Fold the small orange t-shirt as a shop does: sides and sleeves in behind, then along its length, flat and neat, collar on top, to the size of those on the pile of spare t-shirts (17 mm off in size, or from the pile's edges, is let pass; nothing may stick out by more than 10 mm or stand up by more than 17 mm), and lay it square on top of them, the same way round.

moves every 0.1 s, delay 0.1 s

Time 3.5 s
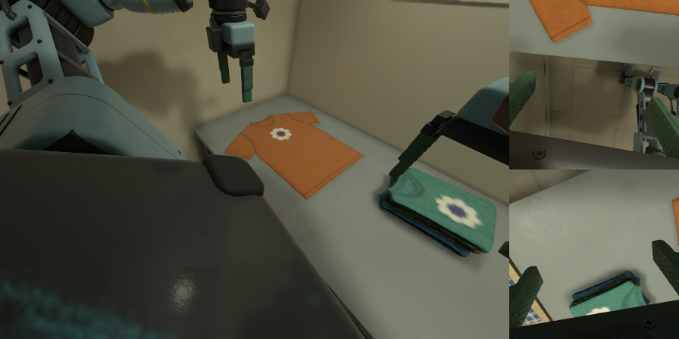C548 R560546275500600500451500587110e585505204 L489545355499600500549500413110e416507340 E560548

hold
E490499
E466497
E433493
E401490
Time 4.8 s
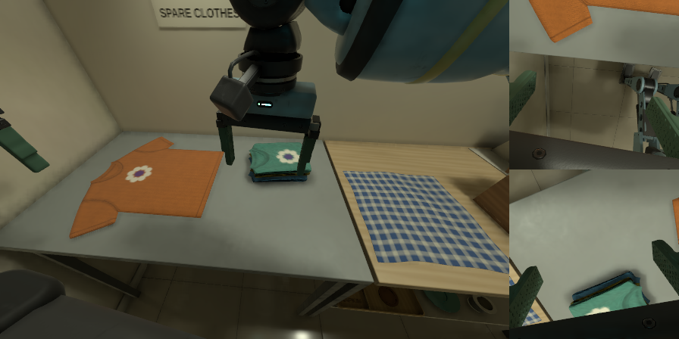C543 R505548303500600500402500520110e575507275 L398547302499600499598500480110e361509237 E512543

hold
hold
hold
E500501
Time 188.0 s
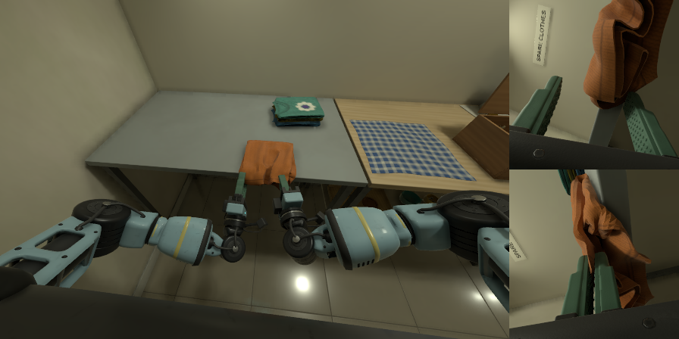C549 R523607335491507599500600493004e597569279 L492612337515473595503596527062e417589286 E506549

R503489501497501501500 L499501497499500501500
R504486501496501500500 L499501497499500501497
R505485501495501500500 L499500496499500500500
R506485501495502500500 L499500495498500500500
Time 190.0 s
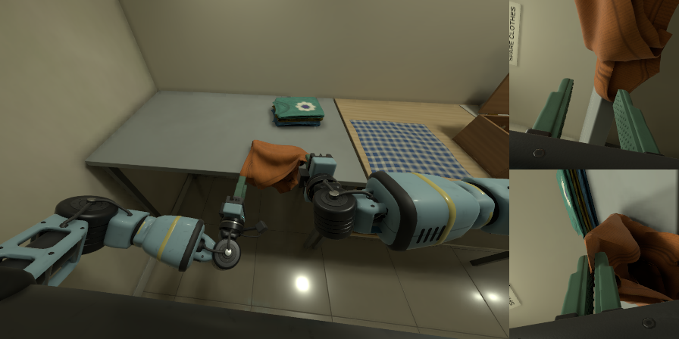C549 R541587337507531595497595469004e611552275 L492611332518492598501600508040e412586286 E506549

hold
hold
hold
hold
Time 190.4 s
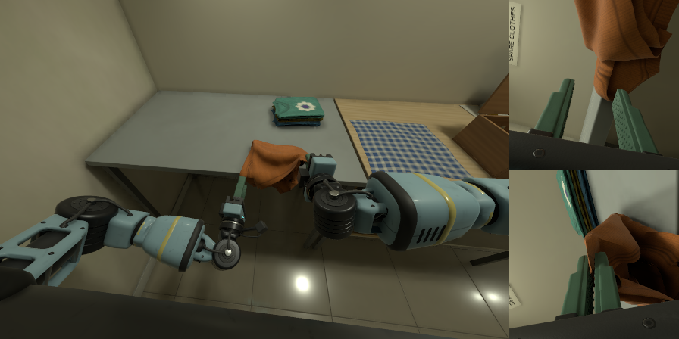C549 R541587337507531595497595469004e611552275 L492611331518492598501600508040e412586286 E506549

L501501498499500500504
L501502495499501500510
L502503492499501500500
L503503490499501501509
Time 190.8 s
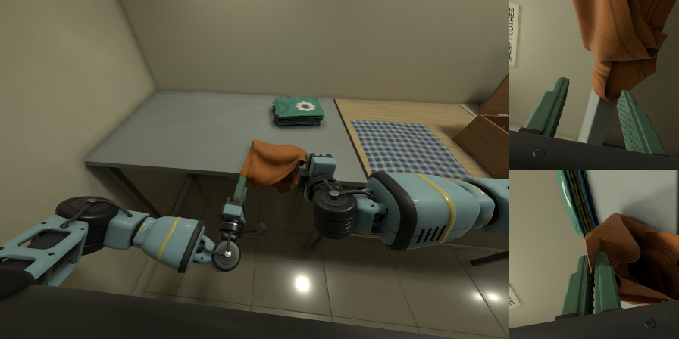C549 R541587337507531595497595469004e611552275 L492611330518493598501600507050e411586286 E506549

L505504489499501501500
L507505491499501500509
L509506495498501500500e509503501
L511507498498500500509e511503502
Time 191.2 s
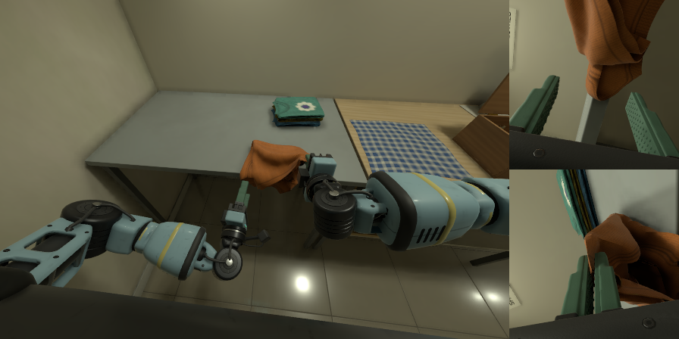C549 R541587337507531595497595469004e611552275 L495614326520495598500600505068e413588285 E506549

L513508499e513505501
L513508499499500500507
L513506500
L512504501499500500506
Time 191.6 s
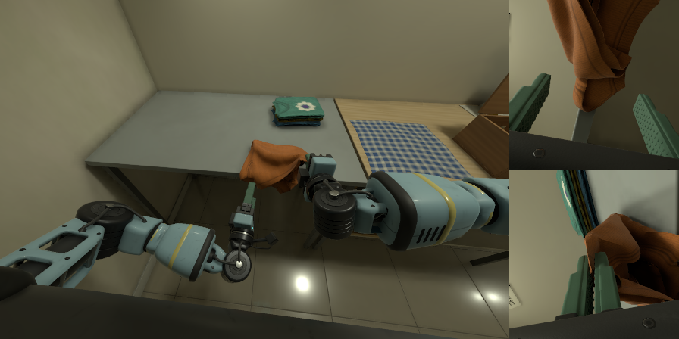C549 R541587337507531595497595469004e611552275 L500617325520497598500600503084e418590285 E506549

L510501504
L508499508
L507499512
L505499514
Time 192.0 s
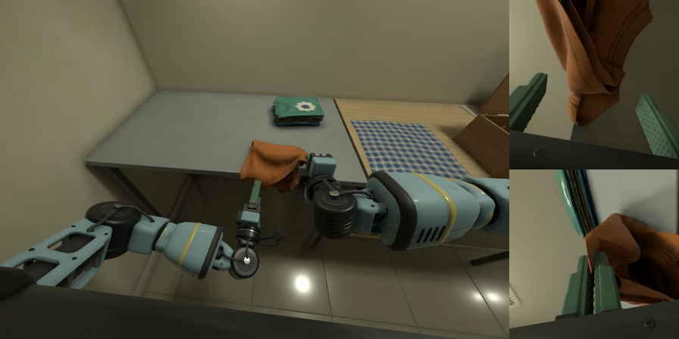C549 R541587337507531595497595469004e611552275 L504617327520497598500600503090e422591285 E506549

L504498515
L503498516e503493505
L502498512
L501496507500500500485
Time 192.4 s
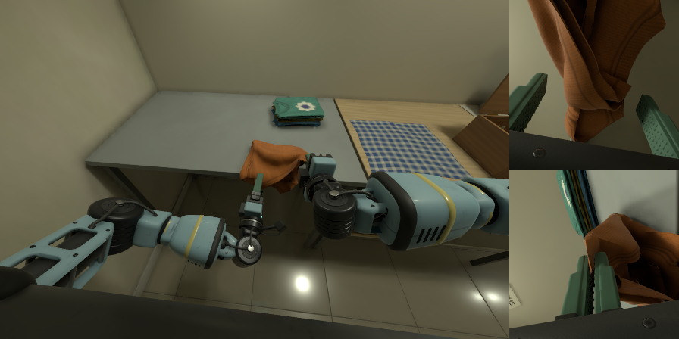C549 R541587337507531595497595469004e611552275 L506617335520497598500600503090e424589287 E506549

L500493502
L499491498500500500473
L499493496
L500496496
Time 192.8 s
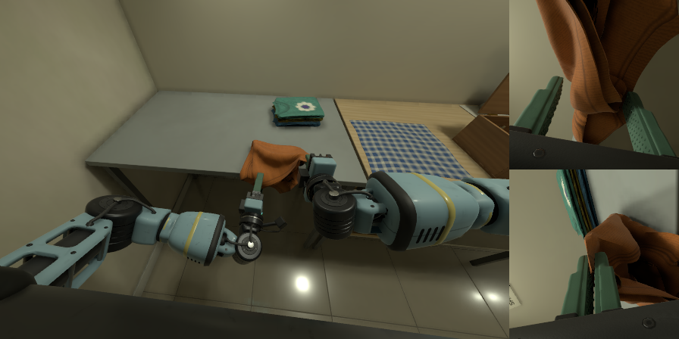C549 R541587337507531595497595469004e611552275 L506614335520497598500600503060e424588288 E506549

L500499497
hold
hold
L500500500
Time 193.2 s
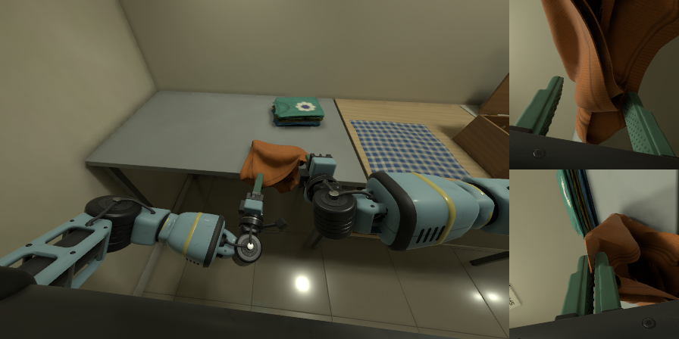C549 R541587337507531595497595469004e611552275 L506613334519497598500600503060e423588288 E506549

hold
hold
L500503500500500500507
L500506501500500500516
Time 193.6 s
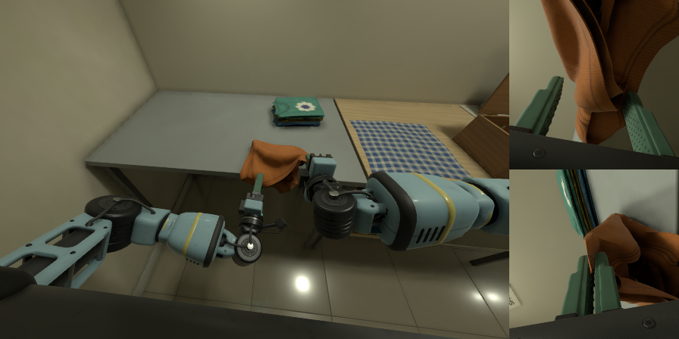C549 R541587337507531595497595469004e611552275 L506613334520497598500600503060e423588288 E506549

L502507501500501500500
L504505501500501500504
L507503502500503500500
L509501503500504500495
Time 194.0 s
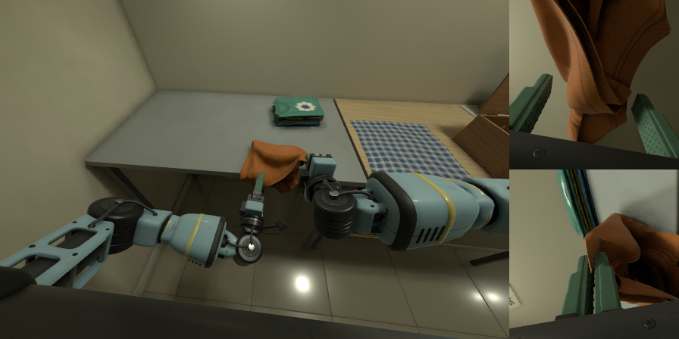C549 R541587337507531595497595469004e611552275 L507616334520497598500600503080e424589287 E506549

L509498503500505501500
L508496502500505501489e501493506
L505495501
L503494500
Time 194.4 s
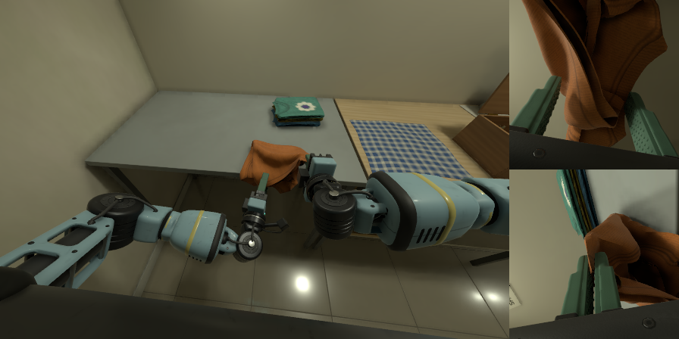C549 R541587337507531595497595469004e611552275 L510615336527497596500600503064e425587289 E506549

hold
hold
hold
hold
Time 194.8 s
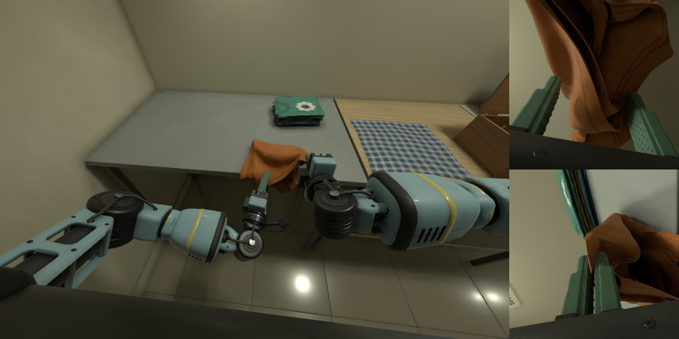C549 R541587337507531595497595469004e611552275 L511613336528497596500600503064e425586289 E506549

hold
hold
hold
hold
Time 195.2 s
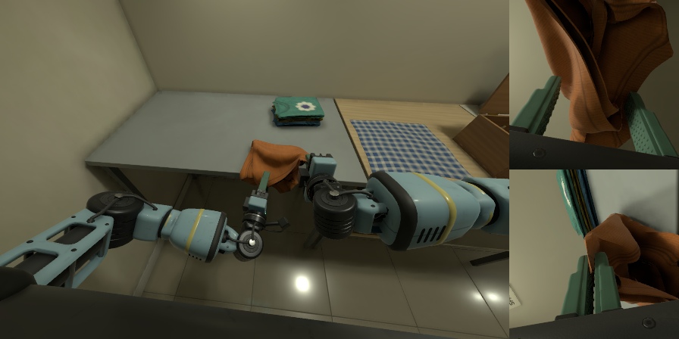C549 R541587337507531595497595469004e611552275 L511613336528497596500600503064e425586289 E506549

hold
L499500502500499500500
L499500504
L499501504500499499500
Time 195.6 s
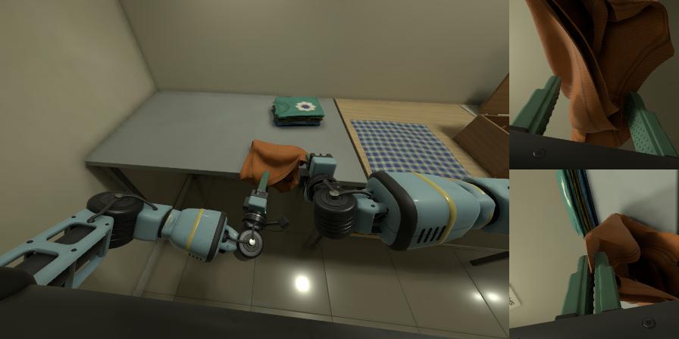C549 R541587337507531595497595469004e611552275 L511613336527497596500600503064e425586289 E506549

L499500503
L499500502500499500500
L499499501500499500491
L500498500
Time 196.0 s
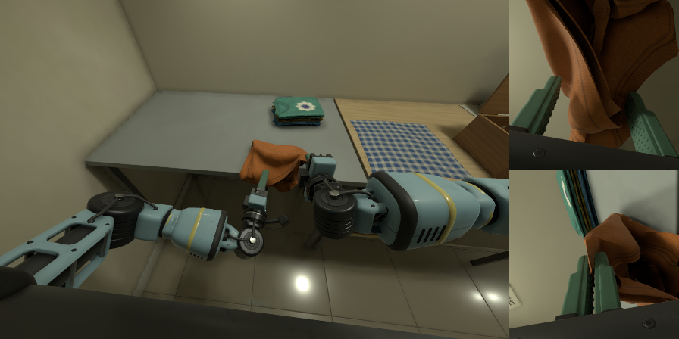C549 R541587337507531595497595469004e611552275 L510613337525497597500600503062e425586289 E506549

L500496499500500500487
L499497498
L499499497500500500487
hold
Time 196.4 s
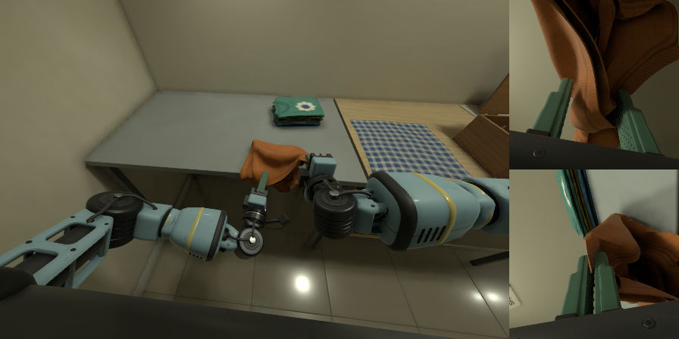C549 R541587337507531595497595469004e611552275 L510612337525497597501600503035e425586289 E506549

L500501498500500500490
L500503498
L500504498500500500490
L500504499500500500490
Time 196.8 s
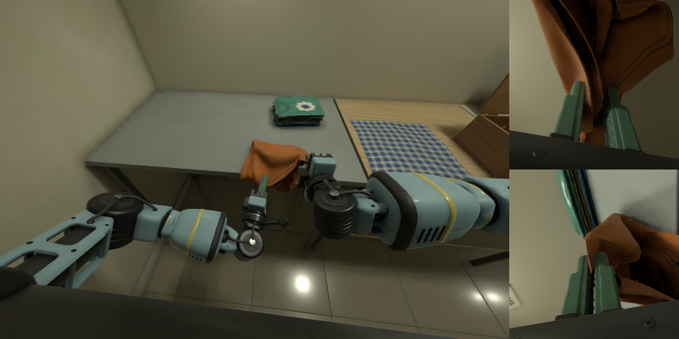C549 R541587337507531595497595469004e611552275 L510613336525497597500600503013e425587289 E506549

L500504500500500500495
L500504500500500500495
hold
hold
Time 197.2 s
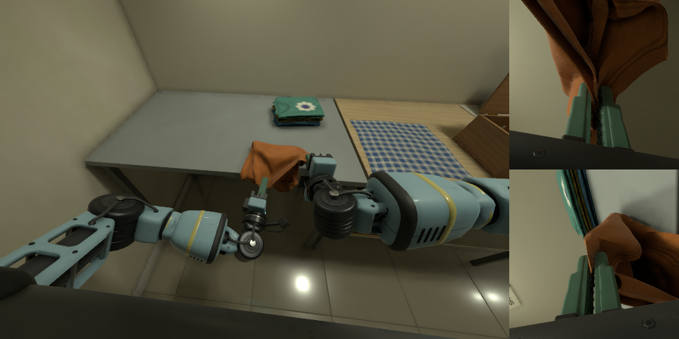C549 R541587337507531595497595469004e611552275 L510614336525497597501600503007e425587288 E506549

L499502500
hold
hold
hold
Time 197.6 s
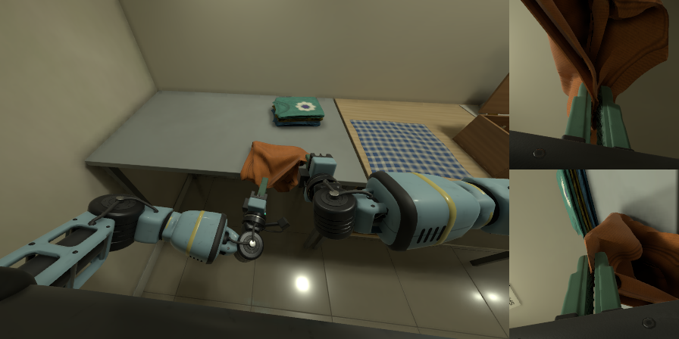C549 R541587337507531595497595469004e611552275 L510614336525496597501600504007e425588288 E506549

hold
R499504500501500500500 L499501500499500501500
R498509500503499500500e498504501 L499499499498500501500
R497513500504499500500 L498497499
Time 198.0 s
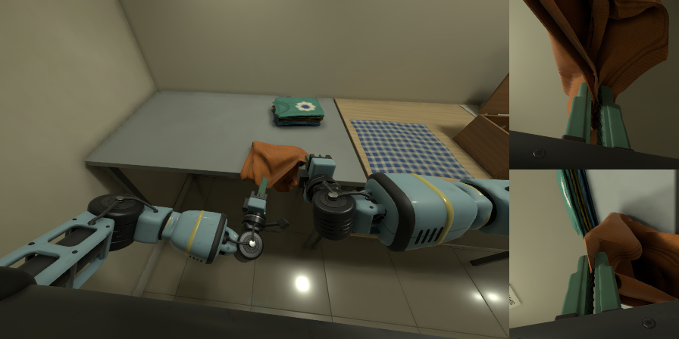C549 R541588337507530595497595470004e611552275 L510614336526497597500600503007e425587288 E506549

R497515499505499500500 L498496500497499500500
R496517499506498500500 L497495500497499500500
R496517498506498500500 L497495499497499500500e497494503
R496516497505498500500 L497494499497499500500
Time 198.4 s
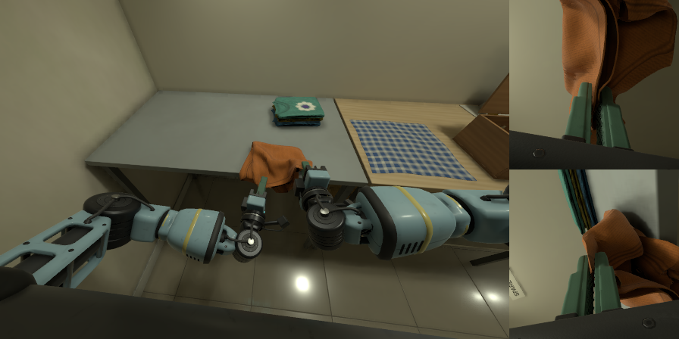C549 R539595336505522597498598478004e609557276 L509613335525501597500600499007e423587289 E506549

R496516496506498500500 L497494499498499500500
R496517495506497500500 L496494499498499501500
R495515494506497500500e495511500 L496494499497499501500
R496512495505498500500 L496495499
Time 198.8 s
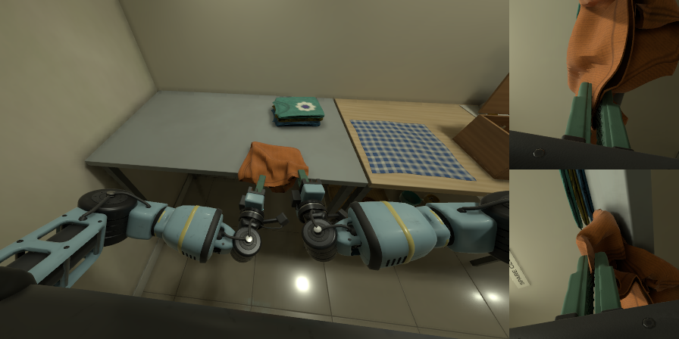C549 R538601335502515599498599485004e608564275 L508610335523504597499600496007e422585290 E506549

R497509496503499500500 L497496500498500500500
R498505497502499500500 L498498500
hold
hold
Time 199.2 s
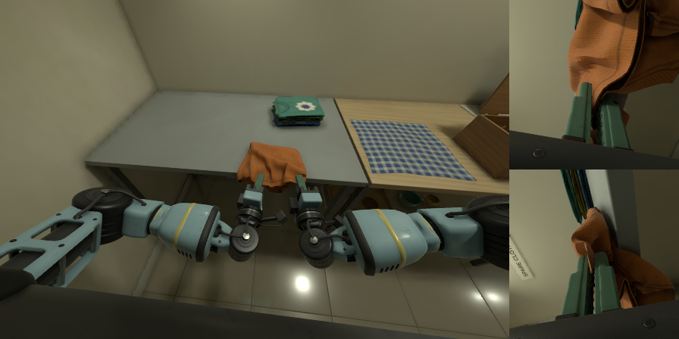C549 R536605333499509600499600491004e606567275 L506609335523507597499600493007e420583290 E506549

hold
L500499500500499500508
L500498500500499500512
L500497500
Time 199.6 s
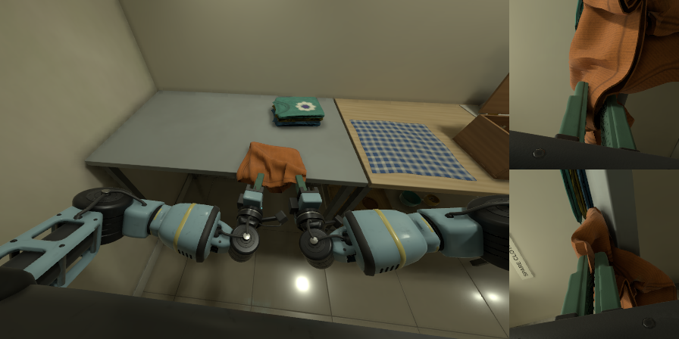C549 R536605333499509600499600491004e606567275 L506608335522507597499600493019e420583290 E506549

L500496500
L500496501
L500497500
L500498498
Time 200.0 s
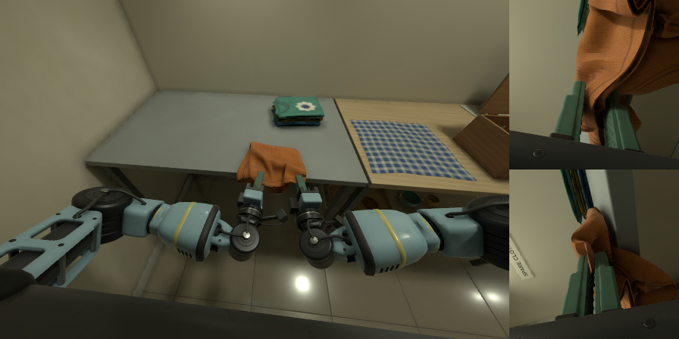C549 R536605333499509600499600491004e606567275 L506607335522507597499600493019e420583290 E506549

L500498497
L499498497
L499498497
L499498497
